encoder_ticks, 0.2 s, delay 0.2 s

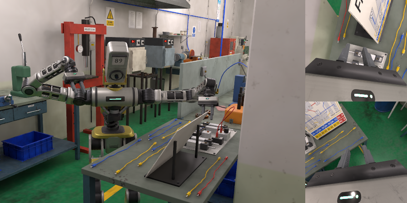R joints 139 75 -79 131 114 -85 37, 318 -207 345, 62 34 -71, 48 -88 0, 38. L joints 119 92 -92 92 100 -91 -36, 406 501 211, 43 -17 -89, -60 -79 -14, 38. Torso joints 356. Base. Camera 1967 -142 672, -96 20 -22, 19 98 4
3632,2905,1146,3544,3350,1077,2474,38,3399,3090,1006,3099,3182,1011,1640,38,356,0,0,2048

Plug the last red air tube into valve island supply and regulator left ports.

3629,2910,1144,3551,3347,1081,2474,38,3345,2991,887,2908,3170,1134,1485,38,359,0,0,2048
